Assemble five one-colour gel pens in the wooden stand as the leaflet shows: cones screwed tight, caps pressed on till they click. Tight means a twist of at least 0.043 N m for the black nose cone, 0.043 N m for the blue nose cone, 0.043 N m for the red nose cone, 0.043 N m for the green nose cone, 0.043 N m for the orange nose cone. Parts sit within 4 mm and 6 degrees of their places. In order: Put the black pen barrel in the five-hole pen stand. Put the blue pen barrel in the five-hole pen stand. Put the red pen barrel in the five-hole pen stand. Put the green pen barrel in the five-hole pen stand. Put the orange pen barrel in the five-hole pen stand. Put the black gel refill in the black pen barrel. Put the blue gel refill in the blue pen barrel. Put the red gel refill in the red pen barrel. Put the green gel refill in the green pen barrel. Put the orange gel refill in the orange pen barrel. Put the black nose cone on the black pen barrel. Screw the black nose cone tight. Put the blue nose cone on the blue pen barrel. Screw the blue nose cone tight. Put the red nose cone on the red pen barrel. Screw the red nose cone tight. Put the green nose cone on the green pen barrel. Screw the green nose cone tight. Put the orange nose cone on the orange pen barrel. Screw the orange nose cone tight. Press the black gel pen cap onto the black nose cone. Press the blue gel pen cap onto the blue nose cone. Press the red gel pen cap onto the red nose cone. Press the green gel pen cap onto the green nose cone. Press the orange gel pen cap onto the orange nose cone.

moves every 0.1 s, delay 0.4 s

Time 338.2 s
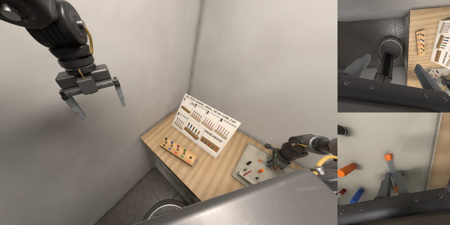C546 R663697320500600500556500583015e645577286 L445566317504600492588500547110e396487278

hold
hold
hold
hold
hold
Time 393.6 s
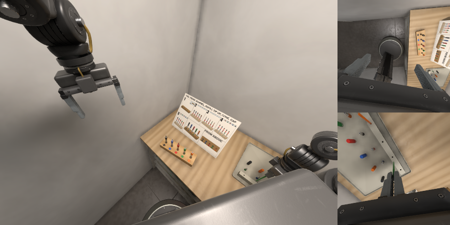C546 R617657297501600500413501450004e653557259 L445565317504600492588500547110e396487278

R449493529500482500500
R448492527500483500500
R448491524500484500500e459496564
R447489522500484501500
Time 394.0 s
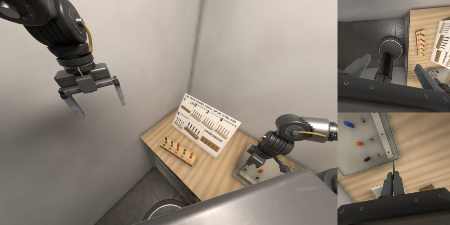C546 R597655311500600500428500431004e646558289 L445565317504600492588500547110e396487278

R446487521500484501500
R447486519500485500500
R447485518500485500500
R446485516500486500500e445482539
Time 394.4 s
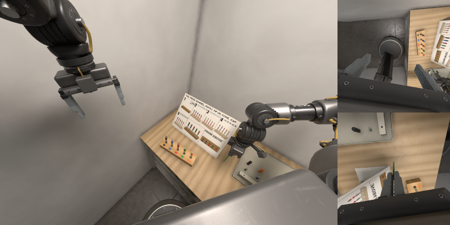C546 R579652320500600500444500417004e635558309 L445565317504600492588500547110e396487278

R446484515500486500500e441475535
R446482515500486500500e443477528
R446483513500486500500e446483522
R449487511500487501500e450488516
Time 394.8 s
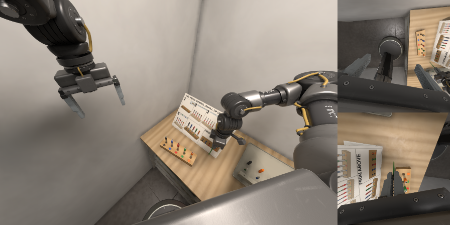C546 R554645328500600500465500406004e609552333 L445565317504600492588500547110e396486278

R460494509500488501500e459494511
R473504506500491500500
R488507502500495500500
R496503501
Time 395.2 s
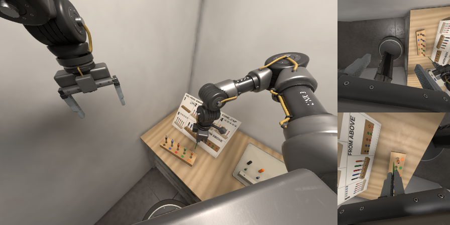C546 R532639334500600500484500401004e587544343 L445565317504600492588500547110e397486278

hold
hold
hold
R497504500
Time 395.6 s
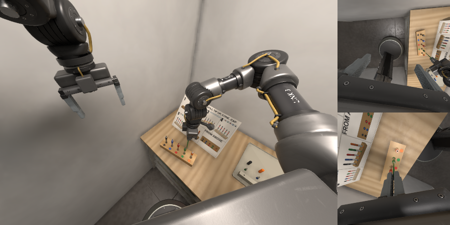C546 R525640335500600500493500400004e579545345 L445565317504600492588500547110e397487278

R494508500500500501500
R496508500
R499505500
R500503500
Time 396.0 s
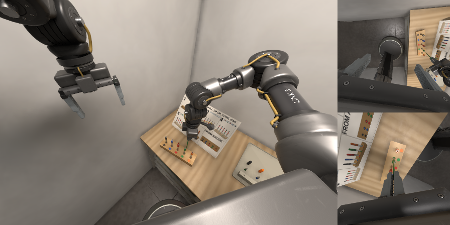C546 R525640336500600500493500400004e579545346 L445565317504600492588500547110e396487278

R500503500
R500502500
R500501500
hold
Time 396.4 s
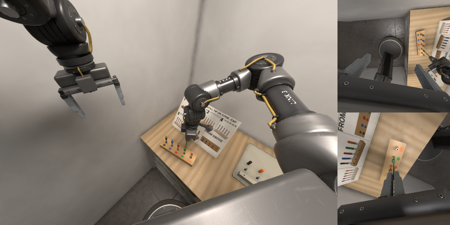C546 R524643336499600500493500400004e578548346 L445565317504600492588500547110e396487278

hold
hold
R500514500
R500528500
R500539499
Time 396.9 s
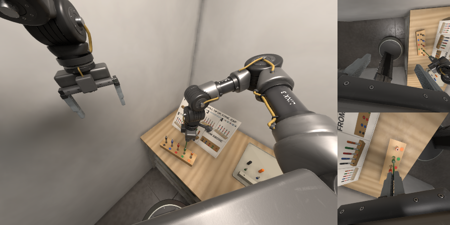C546 R524644336499600500493500400004e578549346 L445565317504600492588500547110e396487278

R500540500
R501540500
R500535500
R500524500
